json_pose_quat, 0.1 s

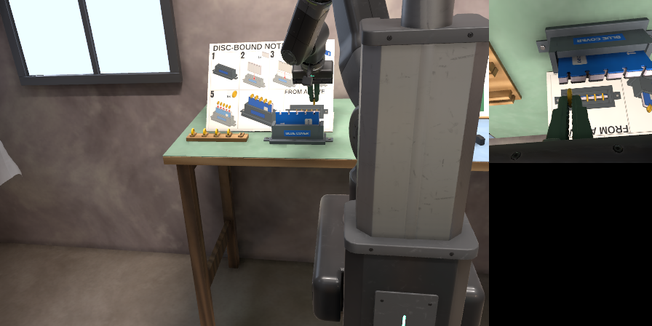R 604 170 141, 47 0 -88, 1 100 0, 4. Base. Camera -708 88 551, 88 21 -42, 20 -98 -7
{"arm": {"position": [0.604, 0.170, 0.141], "rotation": [0.242, 0.003, 0.970, -0.001], "gripper": 0.004}, "base": [0.000, 0.000, 0.000]}

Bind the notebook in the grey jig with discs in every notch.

{"arm": {"position": [0.604, 0.170, 0.138], "gripper": 0.000}}
